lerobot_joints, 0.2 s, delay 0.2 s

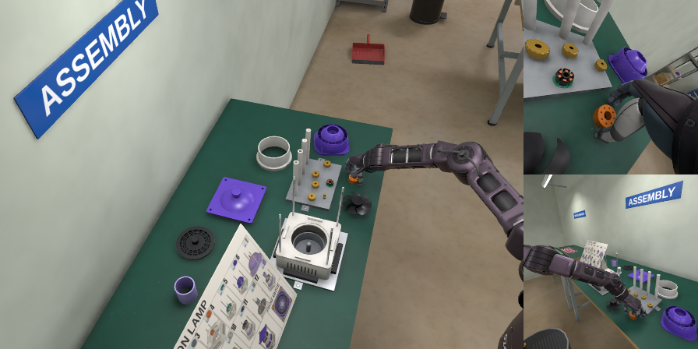R joints 85 67 -125 56 72 -33 67, 487 -601 17, 0 0 -100, 59 -81 0, 51, tips 12 7 105, 20 71 105, 6 71 105, -8 34 55, -18 33 50. Torso joints 646. Base. Camera 452 411 1124, 23 -63 -74, -95 -30 -3
{"j1.pos": 85.2, "j2.pos": 66.7, "j3.pos": -124.6, "j4.pos": 55.7, "j5.pos": 71.9, "j6.pos": -33.2, "j7.pos": 66.8, "grip.pos": 63, "thumb_x.pos": 12.5, "thumb_y.pos": 7.3, "thumb_z.pos": 104.6, "index_x.pos": 19.8, "index_y.pos": 70.8, "index_z.pos": 105.2, "middle_x.pos": 5.6, "middle_y.pos": 70.8, "middle_z.pos": 105.0, "ring_x.pos": -8.4, "ring_y.pos": 34.1, "ring_z.pos": 55.4, "little_x.pos": -17.6, "little_y.pos": 33.3, "little_z.pos": 50.0, "t1.pos": 645.6, "forward.pos": 0.0, "left.pos": 0.0, "turn_left.pos": 0.0}

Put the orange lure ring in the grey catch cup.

{"j1.pos": 85.1, "j2.pos": 66.8, "j3.pos": -124.6, "j4.pos": 55.8, "j5.pos": 71.7, "j6.pos": -33.1, "j7.pos": 67.0, "grip.pos": 46, "thumb_x.pos": 12.5, "thumb_y.pos": 16.3, "thumb_z.pos": 104.6, "index_x.pos": 19.9, "index_y.pos": 61.8, "index_z.pos": 105.2, "middle_x.pos": 5.6, "middle_y.pos": 61.8, "middle_z.pos": 105.0, "ring_x.pos": -8.5, "ring_y.pos": 34.0, "ring_z.pos": 55.0, "little_x.pos": -17.9, "little_y.pos": 33.1, "little_z.pos": 49.3, "t1.pos": 645.7, "forward.pos": 0.0, "left.pos": -0.1, "turn_left.pos": 0.0}
